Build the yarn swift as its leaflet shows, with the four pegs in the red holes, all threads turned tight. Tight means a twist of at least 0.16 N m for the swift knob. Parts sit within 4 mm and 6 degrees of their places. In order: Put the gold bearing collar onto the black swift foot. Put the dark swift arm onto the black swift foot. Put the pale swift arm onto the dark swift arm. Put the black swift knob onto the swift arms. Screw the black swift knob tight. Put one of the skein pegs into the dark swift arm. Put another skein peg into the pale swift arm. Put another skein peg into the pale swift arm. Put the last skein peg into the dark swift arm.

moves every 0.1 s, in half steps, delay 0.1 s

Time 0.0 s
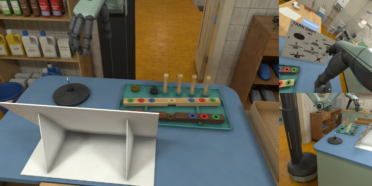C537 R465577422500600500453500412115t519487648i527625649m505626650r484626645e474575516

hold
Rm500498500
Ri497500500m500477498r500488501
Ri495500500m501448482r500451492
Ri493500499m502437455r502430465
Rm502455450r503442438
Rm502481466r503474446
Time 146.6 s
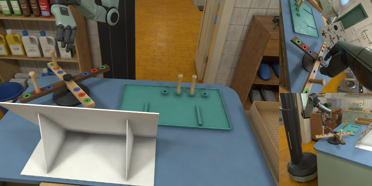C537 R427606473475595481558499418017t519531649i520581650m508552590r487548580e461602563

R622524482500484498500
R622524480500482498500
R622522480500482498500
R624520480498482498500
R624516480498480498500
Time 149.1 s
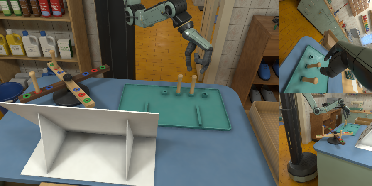C537 R560619450489595471594500466017t519531649i520581650m508552590r487548580e496594542

R500540500
R500552500
R500554500
R500544502
R500528502
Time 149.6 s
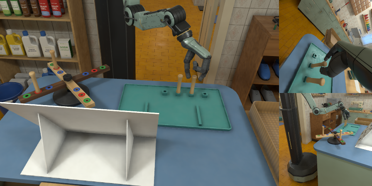C537 R560630450489595471594500466017t519531649i520581650m508552590r487548580e494595544

R500514500
hold
hold
hold
Rt500504500i500496500
Rt500508500i501492500
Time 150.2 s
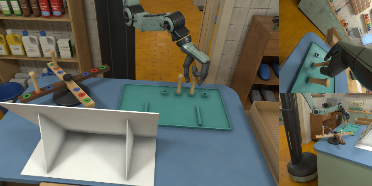C537 R560634450489595471594500466017t519531649i520581650m508552590r487548580e494596545

Rt500510500i501490500
Rt500505500i501494500
Rt500505500i501495500
Rt500501499i500497499
Rt501505498i501494498m500500498r500500499
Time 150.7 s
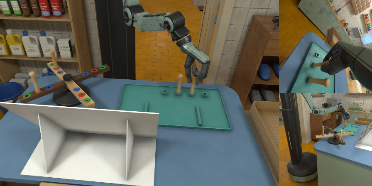C537 R560634450489595471594500466004t519539649i521572651m508552590r487548580e494596545

Rt501509497i501490497m500499496r500500496
Rt501511497i502490497
Rm500500496r500500496
R500498500t501511497m500500496r500500497
R500486500i501490497m500500496r500500497
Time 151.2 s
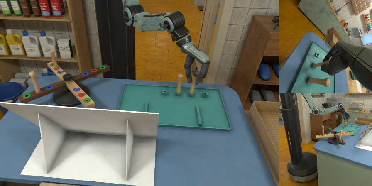C537 R560634450490595471594500466002t520540648i522570650m508552585r487548575e494596545

R500472500m500500496r500501497
R498456500
R494442500m500500496r500501497
R484422496
R470410494m500501497r500501497
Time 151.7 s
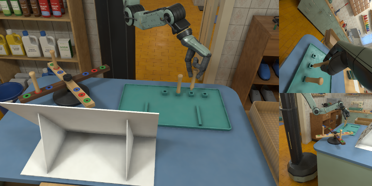C537 R559622450490595471594500466002t520540648i521570650m508552579r487550570e495594543

R442412487
R416424481
R396450477502500500500m500501499r500502499
R386474476
R382490476
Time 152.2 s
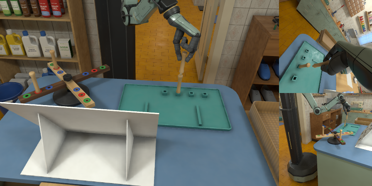C537 R542603446490595470594499467002t519540648i521570650m508553576r487551568e490593537

R380498474500500500500
R380502474
R380502474
R380502476
R382502476
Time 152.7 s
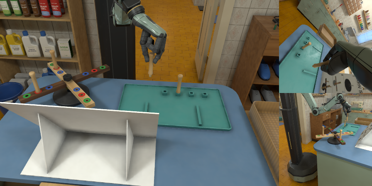C537 R509602440491595470594498467003t519540648i521570650m508554576r487552567e477593534

R382502474
R384500474
R384502476500500500500
R382502476
R382504476
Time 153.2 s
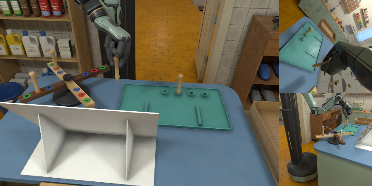C537 R476603433492595470594498467003t520540648i521570650m508554576r487552567e464589529

R386506476
R398510479
R414516483
R446524489
R476528496
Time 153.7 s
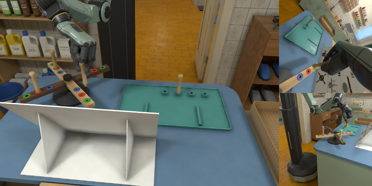C537 R446606427492595470594498467003t519541648i521570650m508554576r487552567e450583523

R494520498
hold
hold
hold
R502512500
